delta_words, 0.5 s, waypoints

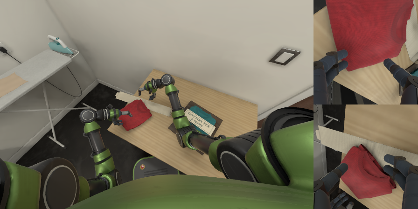R -87 671 485, -41 91 3, 91 42 -7, 70, tips 0 -44 145, 12 43 146, -12 42 147. L -216 690 303, 38 91 17, 82 -42 38, 70, tips 0 44 146, 12 -43 147, -12 -42 146. Base. Camera 766, 0 85 52, 100 0 0

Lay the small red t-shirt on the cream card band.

R left 7 down 27 near 7 cw 2 open 1t500499500i500500500m500500500 L left 35 down 8 near 10 tipaway 1 open 1t500500500i500500500m500500500 B500500500
